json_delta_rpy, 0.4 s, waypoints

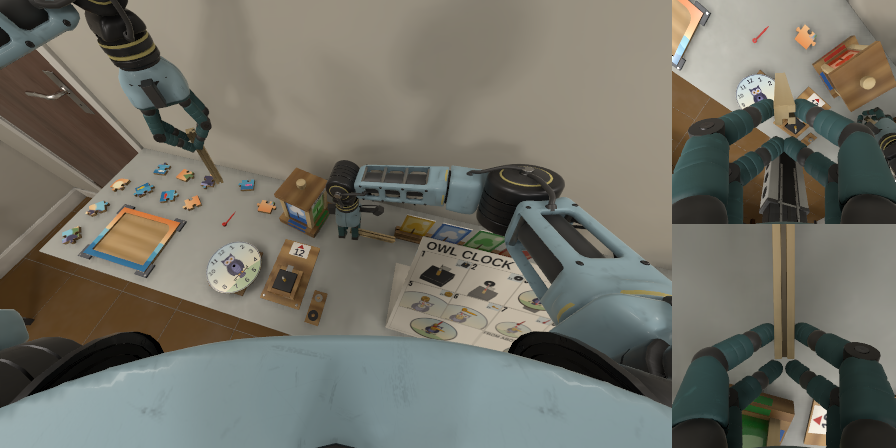R 443 -46 70, -2 -14 -99, -99 16 0, 12, tips 18 -14 131, 19 15 131, -19 9 129, -19 -9 129. L 476 276 376, 0 -1 -100, 41 -91 0, 10, tips 19 13 131, 19 -13 130, -19 -6 128, -19 6 128. Base. Head 0 60. Camera 121 1 669, 50 0 -87, 0 -100 0

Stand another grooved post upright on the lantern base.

{"right": {"position": {"x": -8.6, "y": -57.9, "z": 43.2}, "rotation": {"roll": -14.4, "pitch": 2.4, "yaw": -0.3}, "grip": 0.00, "thumb": {"thumb_x": 0.0, "thumb_y": 0.9, "thumb_z": 0.0}, "index": {"index_x": 0.0, "index_y": -3.3, "index_z": -1.1}, "middle": {"middle_x": 0.0, "middle_y": 3.8, "middle_z": 1.3}, "ring": {"ring_x": 0.0, "ring_y": -4.0, "ring_z": 1.2}}, "left": {"position": {"x": 0.0, "y": -0.1, "z": 0.1}, "rotation": {"roll": 0.1, "pitch": 0.0, "yaw": 0.0}, "grip": 0.00, "thumb": {"thumb_x": 0.0, "thumb_y": -9.7, "thumb_z": -3.5}, "index": {"index_x": 0.0, "index_y": 15.0, "index_z": -7.0}, "middle": {"middle_x": 0.0, "middle_y": 6.0, "middle_z": -3.0}, "ring": {"ring_x": 0.0, "ring_y": -6.0, "ring_z": -3.0}}, "base": {"forward": 0.2, "left": 0.4, "turn_left": 0.0}, "head": {"pan": 0.2, "tilt": -0.1}}
